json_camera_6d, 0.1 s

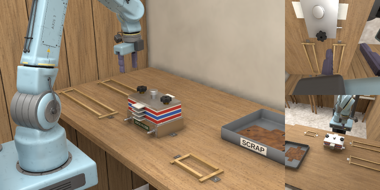R -33 -111 1449, 5 93 35, -65 30 -70, 56. Base. Camera 634, -5 -94 -35
{"arm": {"position": [-0.033, -0.111, 1.449], "rotation": [0.762, 0.190, -0.619, -0.645, 0.302, -0.702], "gripper": 0.056}, "base": [0.000, 0.000, 0.000]}

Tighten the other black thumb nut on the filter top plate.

{"done": true}
